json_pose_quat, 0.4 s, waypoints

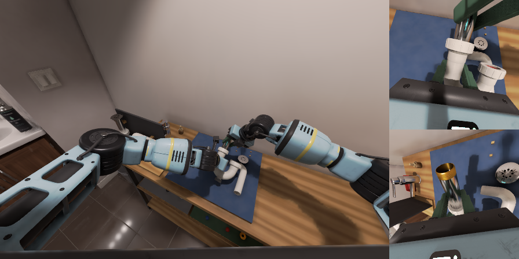R 564 -175 978, 42 37 -83, -22 -85 -49, 30. L 508 -128 919, 56 -39 -73, -58 -81 -1, 35. Base. Camera 106 -1 1447, 77 -1 -64, -1 -100 0
{"right": {"position": [0.564, -0.175, 0.978], "rotation": [0.227, -0.943, 0.159, -0.183], "gripper": 0.030}, "left": {"position": [0.508, -0.128, 0.919], "rotation": [0.107, 0.886, -0.286, 0.350], "gripper": 0.035}, "base": [0.000, 0.000, 0.000]}

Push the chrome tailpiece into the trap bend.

{"right": {"position": [0.556, -0.170, 0.972], "rotation": [0.226, -0.944, 0.158, -0.183], "gripper": 0.000}, "left": {"position": [0.508, -0.128, 0.920], "rotation": [0.108, 0.886, -0.285, 0.351], "gripper": 0.025}}
